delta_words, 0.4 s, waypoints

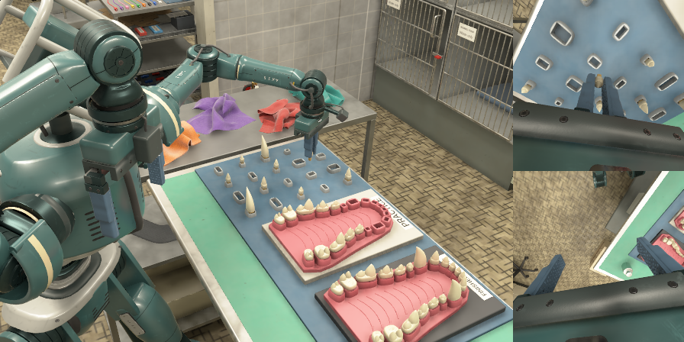R -168 433 564, 0 100 0, 35 0 94, 110. L 143 809 1274, 0 100 0, -58 1 -82, 12. Base. Camera 910, -1 57 82, 100 1 0

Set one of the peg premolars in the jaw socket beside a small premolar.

R right 0 L right 51 near 118 ccw 25 close 12 B500500500
